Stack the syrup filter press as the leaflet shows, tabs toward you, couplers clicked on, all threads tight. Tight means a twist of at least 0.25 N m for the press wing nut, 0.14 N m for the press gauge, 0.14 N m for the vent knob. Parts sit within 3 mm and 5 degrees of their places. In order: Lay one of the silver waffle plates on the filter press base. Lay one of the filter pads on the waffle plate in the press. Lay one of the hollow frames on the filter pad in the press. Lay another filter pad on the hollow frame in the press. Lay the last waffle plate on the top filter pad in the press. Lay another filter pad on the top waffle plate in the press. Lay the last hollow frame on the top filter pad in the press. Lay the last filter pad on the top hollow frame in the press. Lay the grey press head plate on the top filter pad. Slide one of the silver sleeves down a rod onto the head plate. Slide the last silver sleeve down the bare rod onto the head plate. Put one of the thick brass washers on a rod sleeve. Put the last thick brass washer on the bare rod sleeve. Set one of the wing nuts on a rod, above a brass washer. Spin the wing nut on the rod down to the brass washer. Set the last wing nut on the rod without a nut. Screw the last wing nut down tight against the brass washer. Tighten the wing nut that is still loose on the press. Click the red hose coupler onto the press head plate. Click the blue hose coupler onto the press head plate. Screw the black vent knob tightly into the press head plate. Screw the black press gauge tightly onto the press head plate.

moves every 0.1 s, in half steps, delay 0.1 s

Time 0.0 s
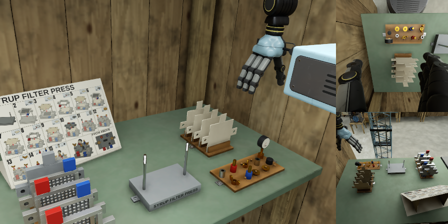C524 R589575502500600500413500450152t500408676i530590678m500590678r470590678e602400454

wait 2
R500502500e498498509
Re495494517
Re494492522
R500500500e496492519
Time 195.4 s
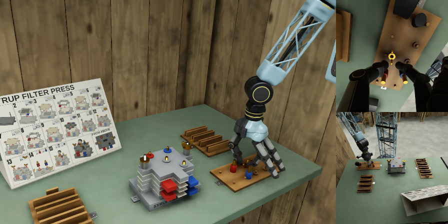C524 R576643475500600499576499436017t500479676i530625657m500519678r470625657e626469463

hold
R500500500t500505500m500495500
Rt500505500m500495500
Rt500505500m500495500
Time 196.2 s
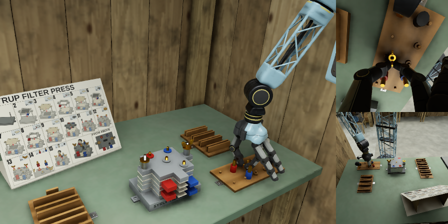C524 R576645475500600499576500435001t500487676i530624657m500511678r470625657e626471463

R500484500t500525486i500492506m500462476r500493506
R500464500i500492506r500492506
R500434500i500492506r500492506
R500410500i500492505r500492506e520422488
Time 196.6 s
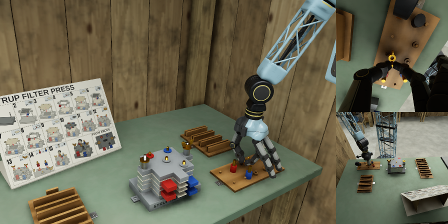C524 R576640475500600499576500435000t500489675i530615665m500510677r470615665e626468463

R502390500i500492505r500492505e531410482
R500382498498502498500i500492505r500492505e534406477
R491382496498506498500i500492505r500494504e526408475
R478390492498516500500i500492505r500493504e513414473
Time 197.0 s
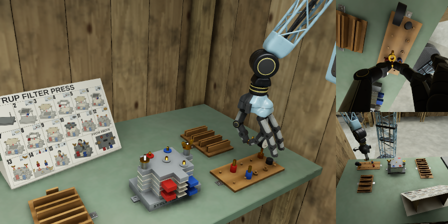C524 R575613474500600500575500434000t500489675i530603672m500510677r470605672e632444458

R450414481498534500500i500493504r500496502e479432478
R423444472498550500500e442454487
R406474465500560498500i500498501m500462476r500498501e415476494
R399492462500566498500e404490496
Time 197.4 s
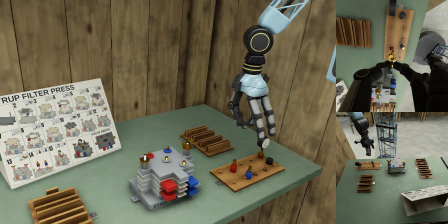C524 R563600470499600499554500416000t500489675i530597676m500510677r470601674e627434454

R399500461498568500500e397496493
R399500461500568500500e394494488
R395500461500570500500e391496482
R392500460500572500500e390496477
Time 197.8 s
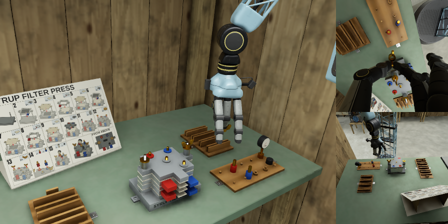C524 R542600462500600499506499400000t500489675i530597676m500510677r470599675e605432453

R390498458500574500500e390496470
R388498458500576500500e389500464
R386498457500576500500e390502460
R386498457500576500500e394504455
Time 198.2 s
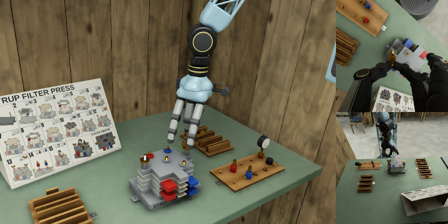C524 R515600452500600499446499416000t500489675i530597676m500510677r470599675e575432444

R388498457500576500500e397506451
R390498458500576500500e402508448
R401500462500568500500e413512452
R416504467500556500500e429514459
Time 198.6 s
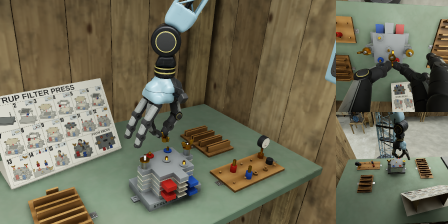C524 R494600444500600499412500452000t500489675i530597676m500510677r470599675e559433436

R441512479502540500500e447516469
R469524488502522502500
R489524496500508502500
R498512498
